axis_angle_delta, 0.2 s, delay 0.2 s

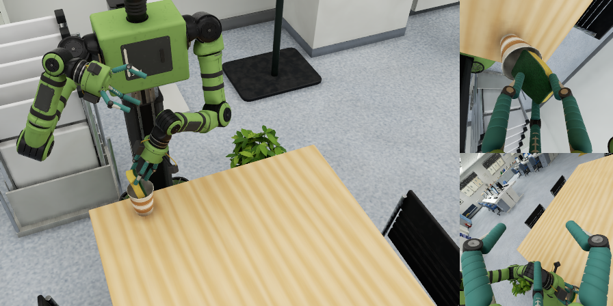R 414 -92 1281, 58 75 -31, 79 -61 0, 102. L 324 -121 894, 1 -53 -85, 88 -40 27, 48. Camera 1465 -255 2105, -66 26 -71, 37 93 0

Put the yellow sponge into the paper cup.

right position: 0.0 0.0 0.0; gripper: 10.2
left position: 0.0 -0.1 -2.3; rotation: -0.90 0.30 -0.30 0.1; gripper: 8.0
